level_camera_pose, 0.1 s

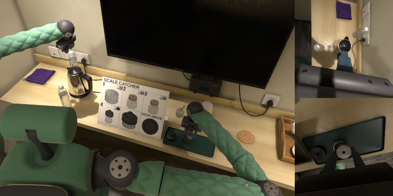R 249 1129 840, 1 100 -1, 93 -1 -36, 42. L -474 806 1206, -28 89 36, 51 -18 84, 0. Base. Camera 1205, 0 70 71, 100 0 0
R562782460501600499593499464042 L382702551472589536551482584000 B500500500

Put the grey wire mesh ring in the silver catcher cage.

R562782460500600500593499464034 L382701551472589536551482584000
